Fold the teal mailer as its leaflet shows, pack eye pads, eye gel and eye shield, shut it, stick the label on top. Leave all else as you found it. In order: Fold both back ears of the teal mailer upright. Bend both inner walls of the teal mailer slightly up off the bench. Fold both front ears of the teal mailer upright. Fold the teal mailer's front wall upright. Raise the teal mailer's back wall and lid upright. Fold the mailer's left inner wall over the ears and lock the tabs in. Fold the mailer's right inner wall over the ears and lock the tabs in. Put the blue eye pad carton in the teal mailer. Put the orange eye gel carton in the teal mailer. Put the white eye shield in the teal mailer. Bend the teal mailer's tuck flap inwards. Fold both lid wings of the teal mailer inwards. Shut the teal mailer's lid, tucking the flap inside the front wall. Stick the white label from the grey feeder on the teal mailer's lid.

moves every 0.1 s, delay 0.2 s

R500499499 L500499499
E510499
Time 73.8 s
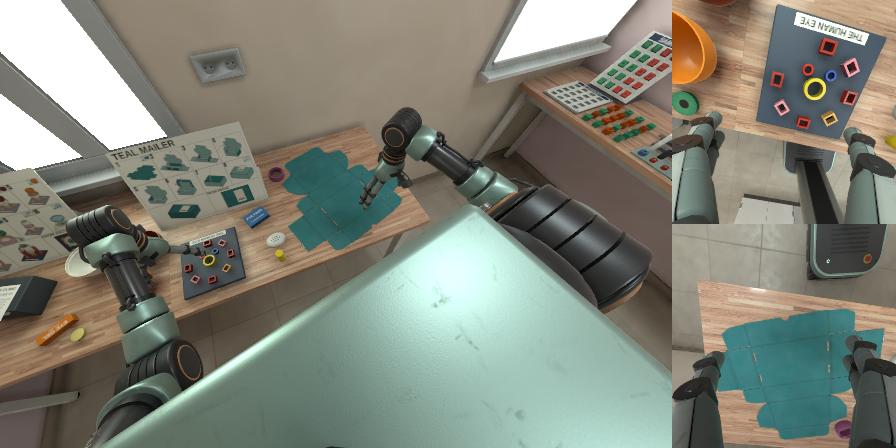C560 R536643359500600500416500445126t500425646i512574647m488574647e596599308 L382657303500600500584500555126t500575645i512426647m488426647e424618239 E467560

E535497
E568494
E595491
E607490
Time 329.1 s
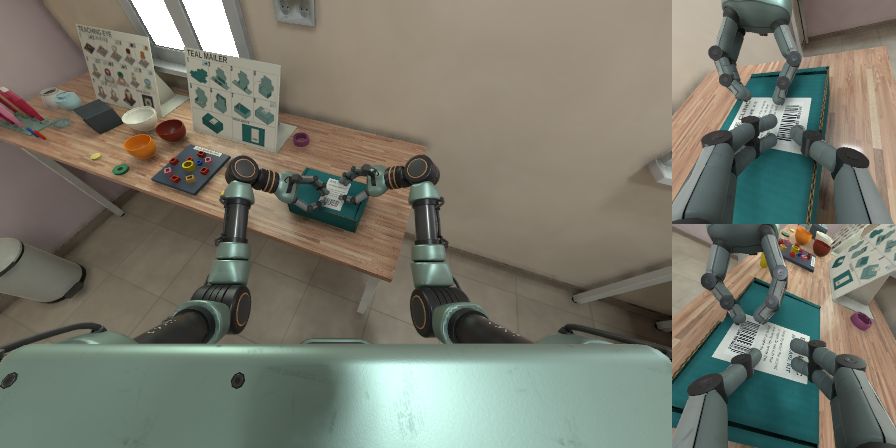C557 R506632368422554530511464593028t500470649i512515646m488515647e553622274 L488634360583555513490536407011t500513644i512485647m488485646e440621275 E500557

R504524505t500506499 L499517503t500506503
R505522506t500505500 L499516504t500508504m500502500
R505513507t500503500 L499508504t500510504
R504503505 L500500504t500511505m500503500
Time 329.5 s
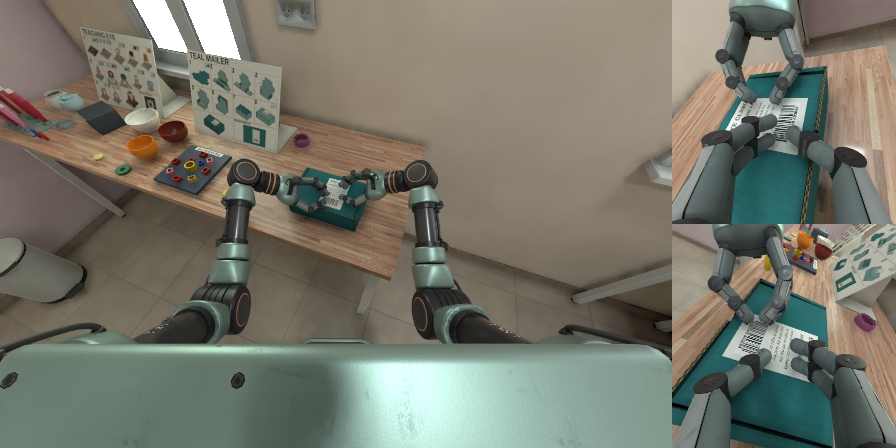C557 R506634368421553530511465593016t500482645i512515646m488515647e553622276 L489635361583554514490538408009t500510643i512485647m488483646e440621277 E500557

R502495500501499497500t500498502 L502493505t500512505m500503500
R498491490501497498500 L505490505m500501500
R495493478501495499500 L510493505t500507502
R494498471501495500500t500500499 L512499504t500501500m500499500
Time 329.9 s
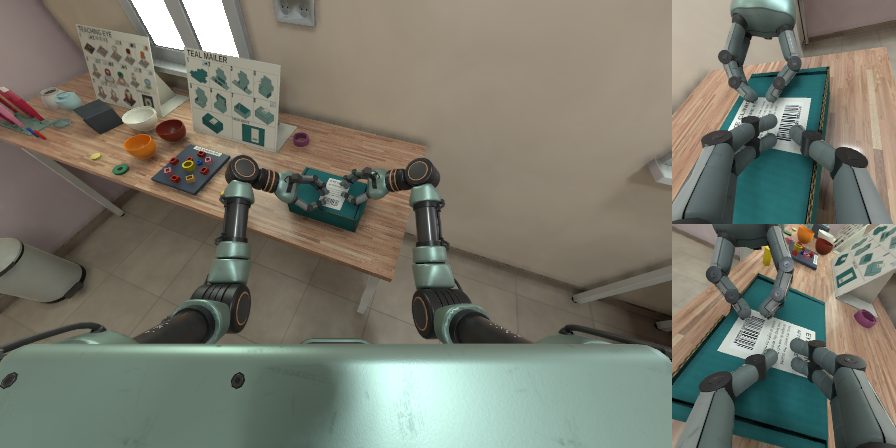C557 R507633365422555529509465593014t500484646i512515646m488515647e553622272 L489633360582556513490536407016t500519647i512485647m488486646e441620275 E500557

R496507479t500501499 L509507503t500495498
R498513492 L503513501t500494498
R499515499 L500517501t500495498
R500517501 L499519501
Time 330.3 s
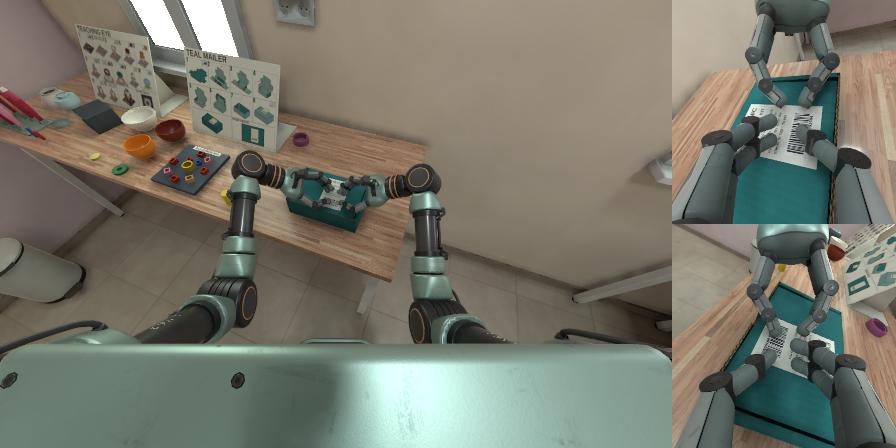C557 R505634358421555525504464593014t500484646i512515646m488515647e551624267 L492633362582555513490536407016t500518646i512485647m488485647e443619278 E500557

R501517503 L498519503
R501515504t500494502 L498517504t500504502
R501507504t500493503 L498509505t500505503
R502498504t500492503m500498500 L498501506t500507503m500502500
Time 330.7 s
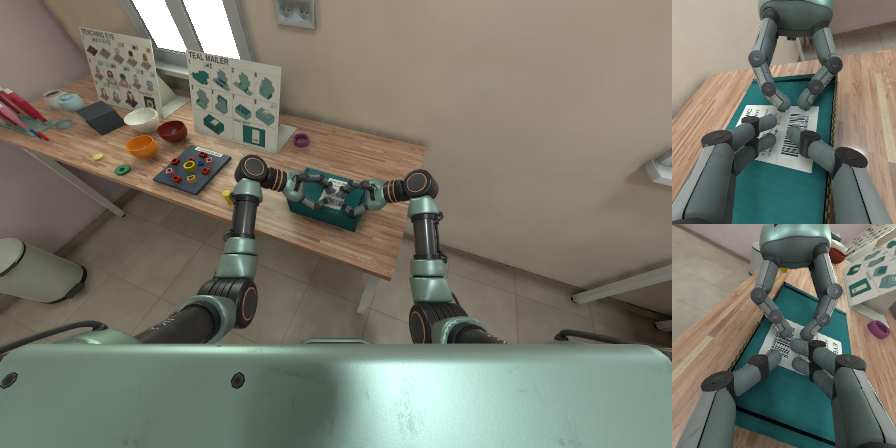C557 R504635359420554526505462593009t500489643i512515646m488516647e551625269 L493635363583554513490537408010t500511643i512485647m488484646e443620280 E500557

R506487502t500491504 L499494511t500507503
R511476498t500492503 L502490516t500506503
R521470490500501500500t500499500 L505493522t500504502
R531472484501502500500t500503499 L506499526t500499500
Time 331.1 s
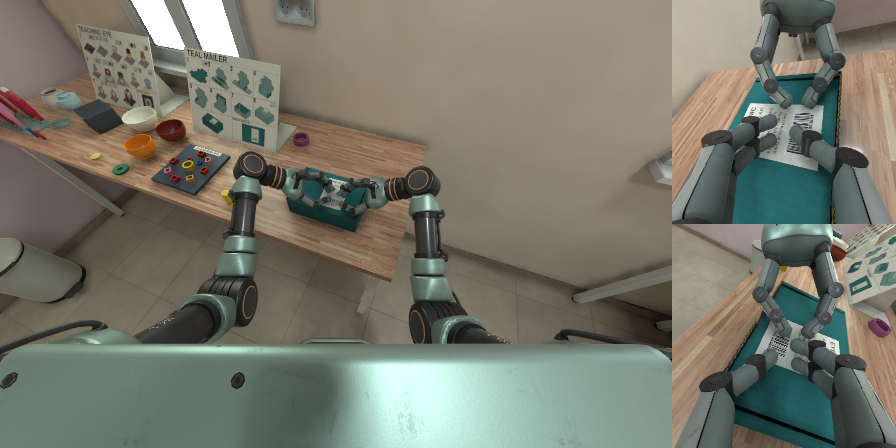C557 R506631357421555525504464593016t500482647i512515646m488515647e553624267 L493633364582556512490535407015t500517646i512485647m488485646e444617280 E500557

R537475482501503500500m500501500 L505507518m500499500
R539476482500502500500 L502513507t500497499
R539476482500502500500 L500517500t500499499
R537478484499502500500 L498520500
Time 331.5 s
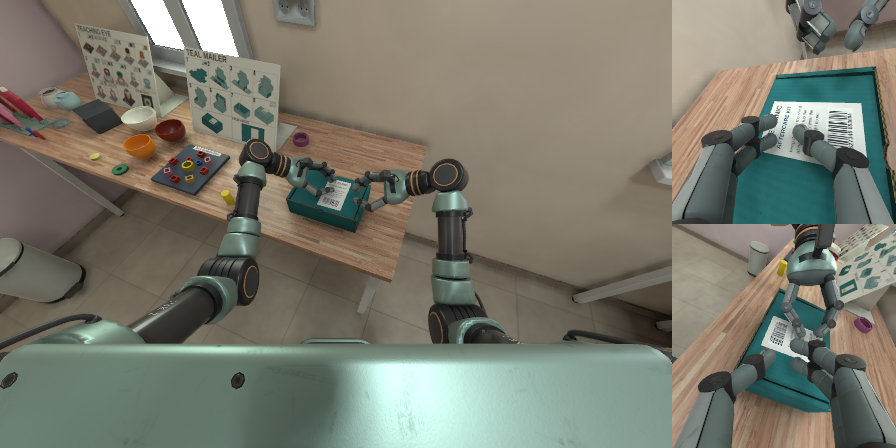C557 R519620351422555528507463593015t500483646i512515646m488515647e569625264 L495633373582555512490536407013t500516646i512485647m488485646e444612287 E500557

R531483489499502500500 L498520502
R522488494 L498518502t500506503m500501500
R510495498500501501500 L497510502
L497502502t500508504
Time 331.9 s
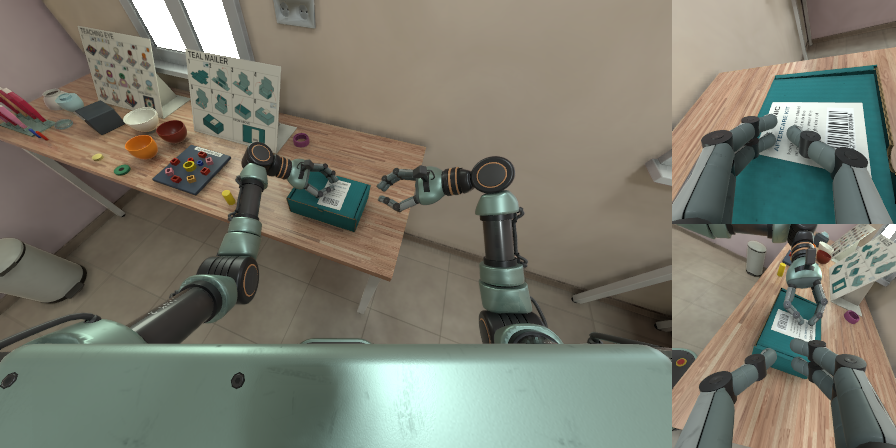C557 R533611346423556530510464593014t500483646i512515646m488515647e590620263 L495634374583554513490537408010t500511643i512485647m488484646e444613289 E500557

R499501502 L497494502t500509504m500501501
R499499501 L497489500t500508503
L498490498t500506502
Lt500499500
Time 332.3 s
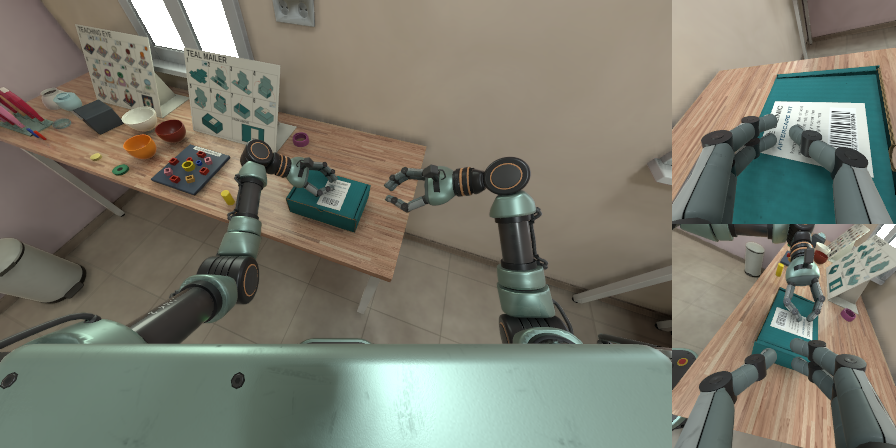C557 R535611344422555531511464593014t500483646i512515646m488515647e592619259 L494633373582556512490535407015t500517646i512485647m488485647e444612287 E500557

Lt500496499
Lm500500499
hold
Lt500499499
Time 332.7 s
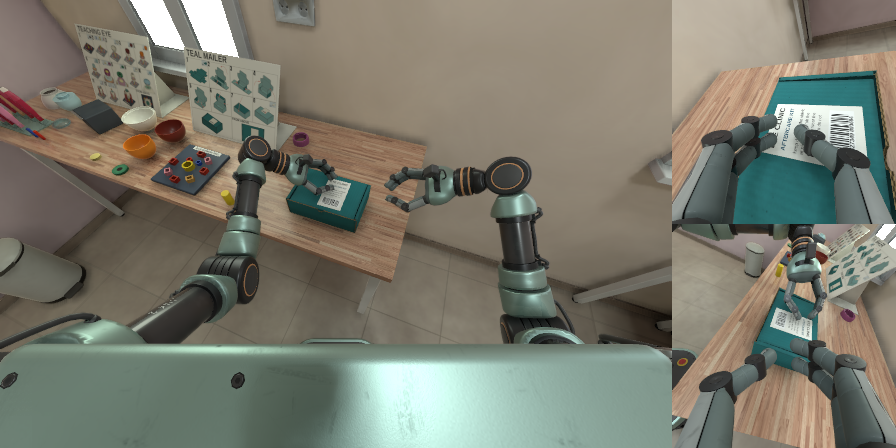C557 R535610344422555531511464593014t500483646i512515646m488515647e593619259 L494631373582556513490536407016t500518647i512485647m488485647e444612287 E500557

L499498498
L499498496
hold
hold
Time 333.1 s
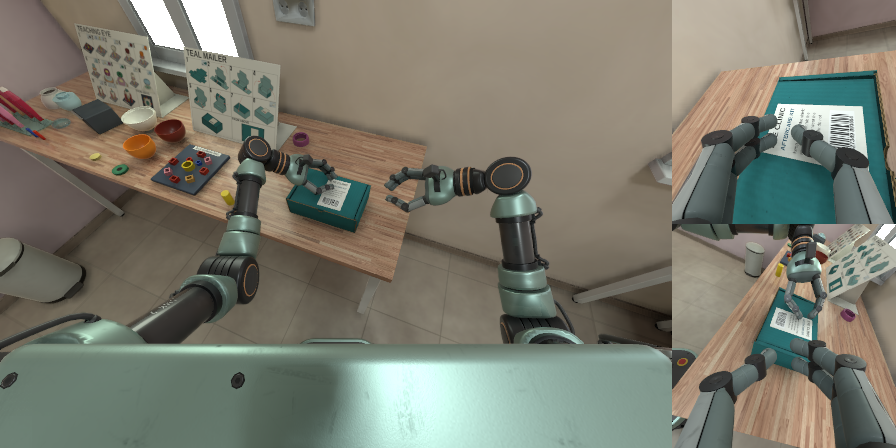C557 R535610344422555531511464593014t500483646i512515646m488515647e593619259 L494631373582556513490536407014t500516646i512485647m488485646e444613286 E500557

L500499499
hold
Rt500495499i500506500m500505500 L499497499t500506500i500494500m500494500
Rt500487499i500515500m500514500 L495493499t500514500i500486500m500485500
Rt500486500m500514500 L489489499t500514500i500486500
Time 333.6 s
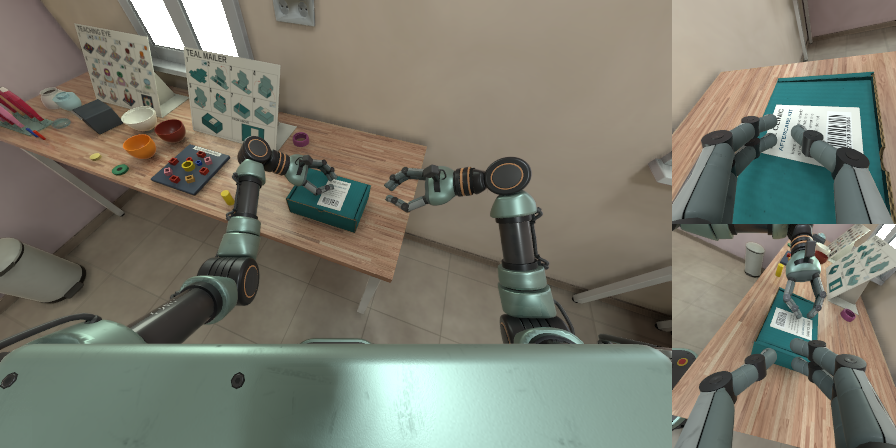C557 R535610344422555531511464593016t500483646i512516646m488516647e593619259 L494630372582556513490536407016t500517645i512484647m488484646e444613286 E500557

Ri500510500 L480484498t500509500
Rt500496500 L472482496
L465482495
L461483495
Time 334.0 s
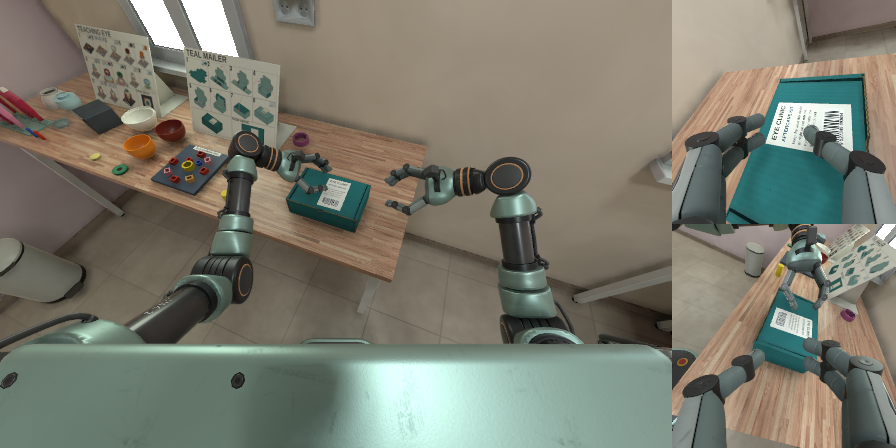C557 R535610344422555531511464593043t500469646i512529646m488529647e592619259 L487625371582556513490536407043t500531646i512470647m488471646e439613287 E500557

L461484495
L460484495
L460484495
L461484495
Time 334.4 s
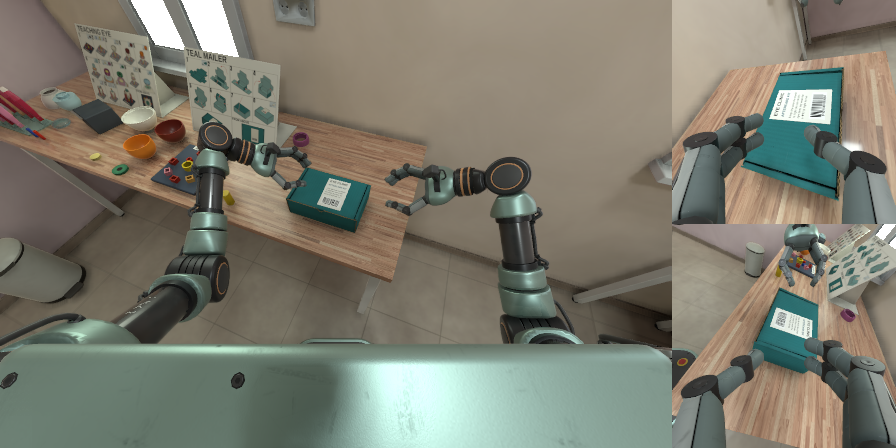C557 R535610344422555531511464593044t500469645i512530646m488530647e593619259 L470618370582556513490536407043t500531646i512470647m488470646e426611287 E500557

L464486495
L467487495
L475490496
L485493497
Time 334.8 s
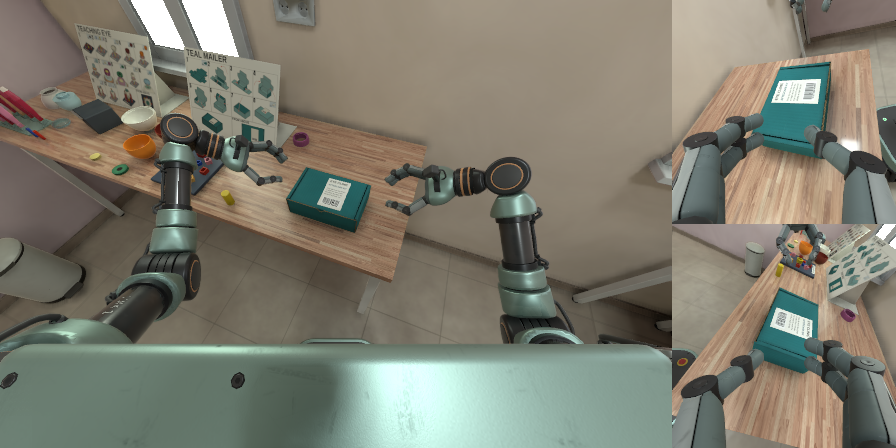C557 R535610344422555531511464593044t500469645i512530646m488530647e593619259 L455612368582556513490536407043t500531646i512470647m488470646e414608286 E500557

L494496498
hold
hold
hold
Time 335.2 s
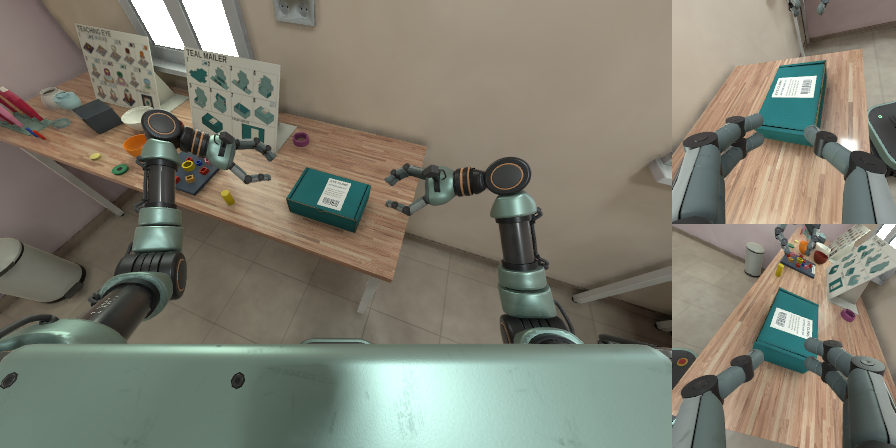C557 R535611344423555531511464593044t500469645i512530646m488530647e593619259 L451610367582556513490536407043t500531646i512470647m488470646e410606286 E500557

hold
hold
hold
hold
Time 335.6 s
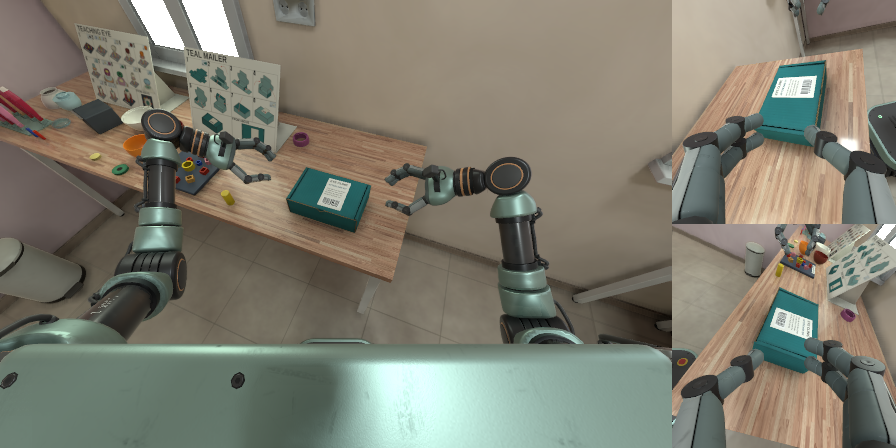C557 R535610344422555531511464593044t500469645i512530646m488530647e593619259 L451610367582556513490536407043t500531646i512470647m488470646e410606286 E500557

hold
hold
hold
hold
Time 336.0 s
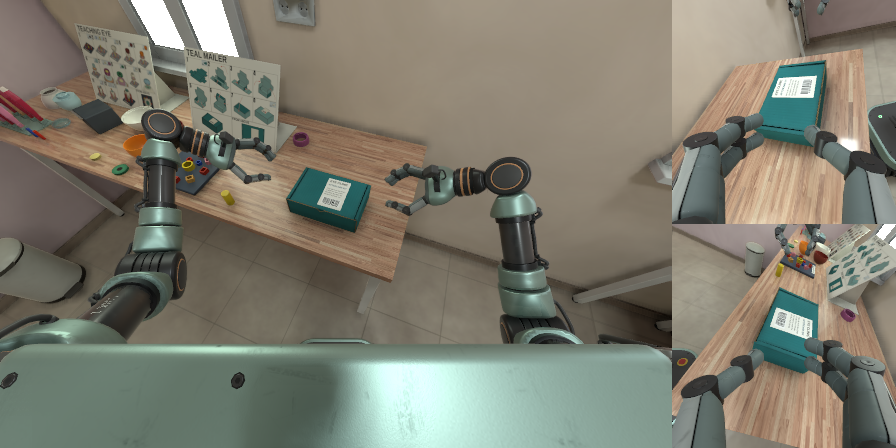C557 R535610344422555531511464593044t500469645i512530646m488530647e593619259 L451610367582556513490536407043t500531646i512470647m488470646e410606286 E500557

done
